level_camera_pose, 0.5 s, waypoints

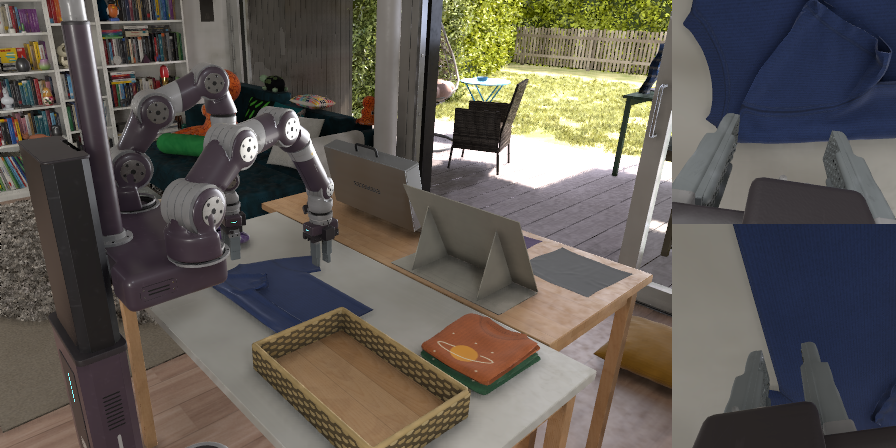R -45 708 1456, 0 100 0, -77 1 -64, 28. L -314 691 1483, -1 100 -1, 46 0 -89, 68. Base. Camera 1602, 0 38 93, 100 0 0
R489677614500600500423501436028 L422673621499600499546500411068 B500500500

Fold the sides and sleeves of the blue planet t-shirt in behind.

R500677602500600500423500437028 L428672628499600500515500401059
